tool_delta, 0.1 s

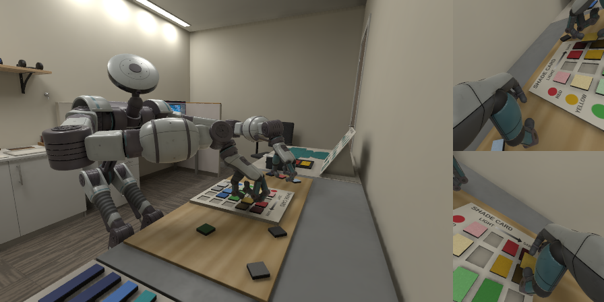R 85 317 720, 0 100 0, 86 0 -51, 19, tips 25 30 134, 26 84 135, 9 56 79. L 268 317 972, -2 100 2, -54 -3 84, 26, tips 24 -26 134, 25 -90 135, 9 -55 92. Base. Camera 368, 1 19 98, 100 -3 0

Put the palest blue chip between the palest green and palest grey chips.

R544488501500500497485t500505498i501494498m500500500 L447510501501500509499t500500500i500500500m500500500 B500500500
